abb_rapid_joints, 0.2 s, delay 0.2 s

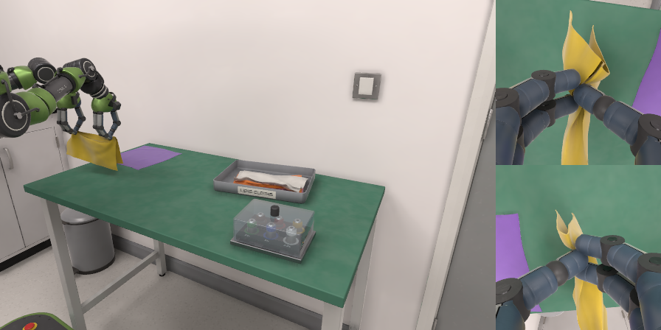R joints -25 -1 109 -15 -71 -157, 483 -60 171, 0 0 -100, -100 -4 0, 0, tips 0 -1 141, 12 6 144, -12 3 144. L joints -19 -7 115 -16 -71 -156, 461 121 169, 0 0 -100, 100 8 0, 0, tips 0 5 142, 12 -7 145, -12 -6 144. Torso joints 758. Base. Camera -200 -1071 469, 80 50 -35, 53 -85 0
T_ROB_R: MoveAbsJ [-25.4,-1.2,109.3,-15.4,-71.3,-156.6], vmax, fine, tool0;
T_ROB_R: g_MoveTo 0.0;
T_ROB_R: Set_thumb [0.0,-1.1,140.7];
T_ROB_R: Set_index [11.5,6.4,144.2];
T_ROB_R: Set_middle [-11.5,2.5,143.5];
T_ROB_L: MoveAbsJ [-18.9,-7.4,115.5,-15.6,-71.2,-156.3], vmax, fine, tool0;
T_ROB_L: g_MoveTo 0.0;
T_ROB_L: Set_thumb [0.0,5.1,141.8];
T_ROB_L: Set_index [11.5,-7.0,144.6];
T_ROB_L: Set_middle [-11.5,-6.2,144.4];
Set_torso [757.6];
Set_base [0.0,0.0,0.0];

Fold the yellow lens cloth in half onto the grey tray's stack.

T_ROB_R: MoveAbsJ [-20.0,6.4,100.7,-13.2,-68.9,-160.3], vmax, fine, tool0;
T_ROB_R: Set_thumb [0.0,12.6,132.7];
T_ROB_R: Set_index [11.5,-7.4,137.3];
T_ROB_R: Set_middle [-11.5,-9.1,137.7];
T_ROB_L: MoveAbsJ [-18.9,1.8,106.3,-17.2,-72.0,-153.9], vmax, fine, tool0;
T_ROB_L: Set_thumb [0.0,-10.5,133.4];
T_ROB_L: Set_index [11.5,7.7,137.6];
T_ROB_L: Set_middle [-11.5,7.3,138.1];
Set_base [0.0,0.1,0.0];
